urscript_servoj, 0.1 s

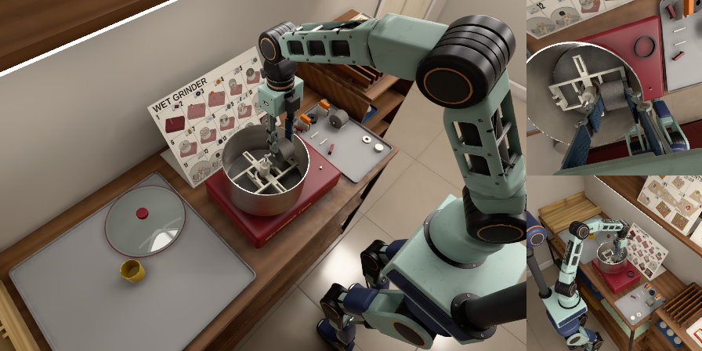R joints -33 33 -29 90 17 70 2, 507 110 245, -15 0 -99, -4 -100 0, 44. Torso joints 398. Base. Camera 158 552 926, 37 -40 -84, -69 -72 4
servoj([-0.5675, 0.5682, -0.5064, 1.5743, 0.3032, 1.2256, 0.0281])
rq_move(173)
set_torso([0.398])
set_base([0.000, 0.000, 0.0000])

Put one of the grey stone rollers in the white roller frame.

servoj([-0.5665, 0.5700, -0.5040, 1.5862, 0.3047, 1.2097, 0.0251])
rq_move(192)
set_base([0.000, 0.000, 0.0001])
